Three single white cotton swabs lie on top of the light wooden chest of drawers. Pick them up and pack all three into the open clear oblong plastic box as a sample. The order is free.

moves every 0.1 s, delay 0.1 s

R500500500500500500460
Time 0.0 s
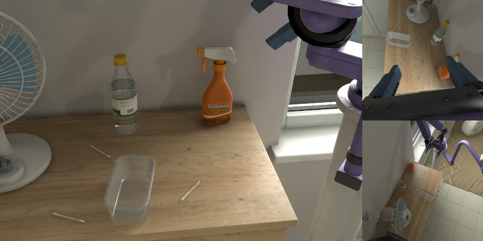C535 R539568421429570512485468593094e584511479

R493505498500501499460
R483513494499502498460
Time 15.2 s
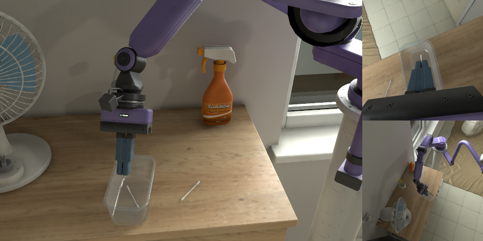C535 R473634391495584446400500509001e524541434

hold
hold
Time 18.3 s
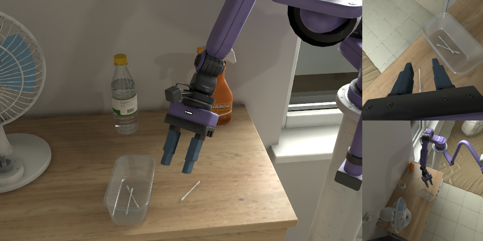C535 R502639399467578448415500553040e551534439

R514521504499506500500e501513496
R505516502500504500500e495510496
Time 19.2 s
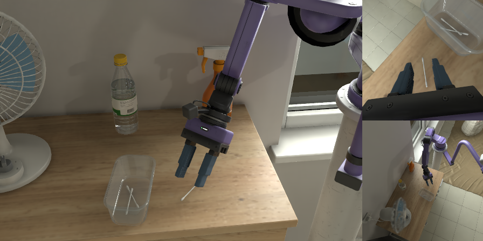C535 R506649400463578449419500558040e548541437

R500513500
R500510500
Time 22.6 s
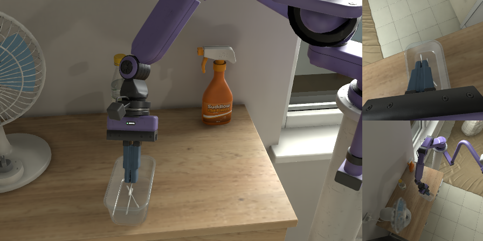C535 R476642390497584446400500507001e520542431

R500524500
R500518500
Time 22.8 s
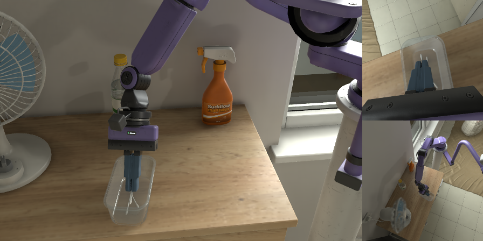C535 R476646390497584446400500507001e518546431

R500513500
R500510500500500500512
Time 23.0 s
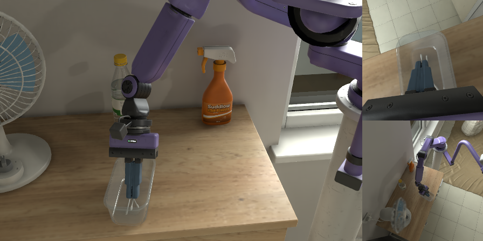C535 R476650390497584446400500507001e517549431

R500505500
hold
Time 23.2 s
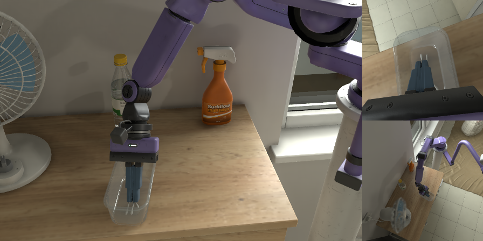C535 R476652389497584446400500507001e517550431

hold
hold
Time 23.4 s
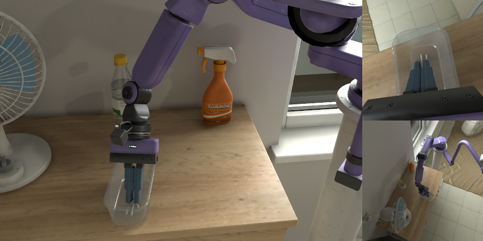C535 R476652390496584446400500507013e517550431

hold
hold
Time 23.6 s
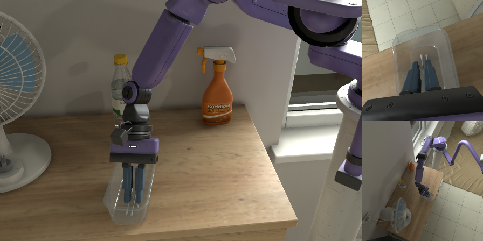C535 R476652390496584446400500507013e517550431

hold
R499486500
R499471501
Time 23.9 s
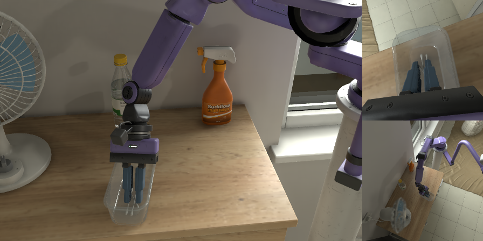C535 R476647390496584446400500507013e518548431

R500459504
R501453510500500500540
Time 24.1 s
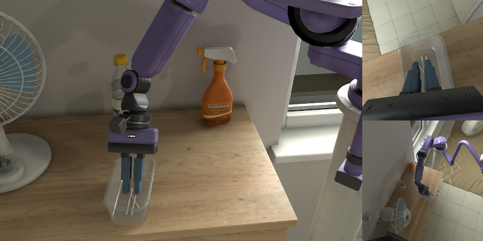C535 R476640390496584446400500507013e521541432

R502456522500500500540
R502462533500500500540
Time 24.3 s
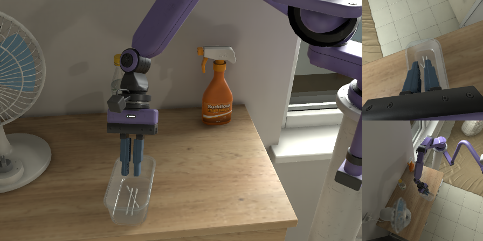C535 R477628397496584446400500507017e525534436

R502470537500500500540
R503477535500499499527
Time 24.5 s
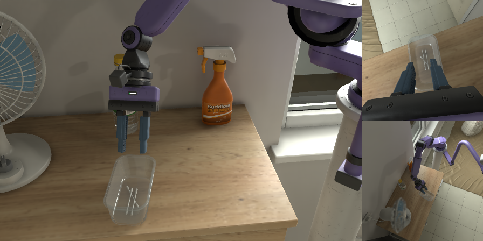C535 R477623403496584446400499507053e528529441

R503484527
R501490519500500500500
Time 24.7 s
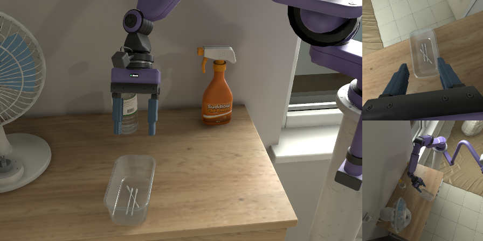C535 R478619410497584446400500506060e530527445

R500495509
hold
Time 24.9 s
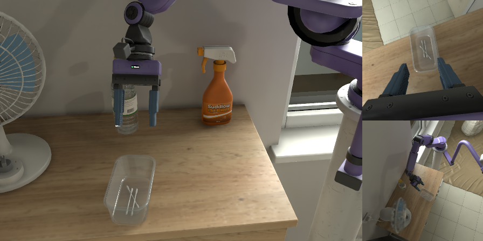C535 R478618412496584446400500507060e531526446

R500500500
hold
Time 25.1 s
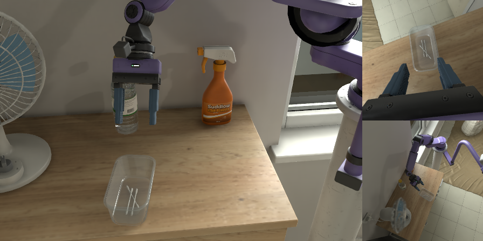C535 R478618412496584446400500507060e531526446

hold
hold
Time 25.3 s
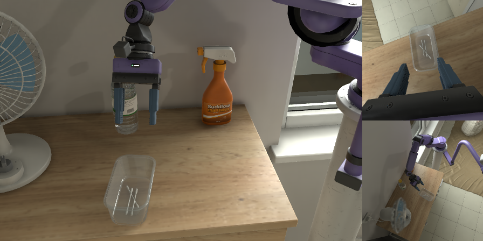C535 R478618412496584446400500507060e531526446

hold
hold
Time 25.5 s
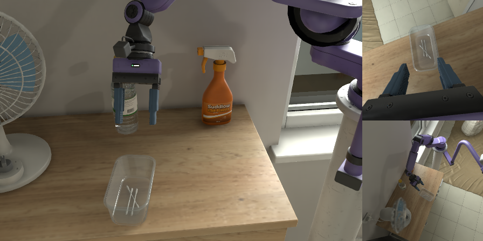C535 R478618412496584446400500507060e531526446

hold
hold
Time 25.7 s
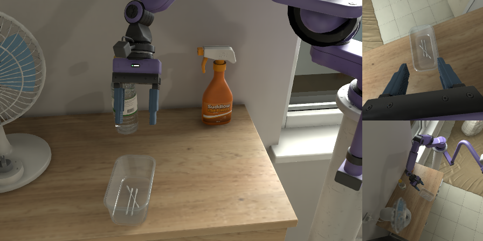C535 R478618412496584446400500507060e531526446

done
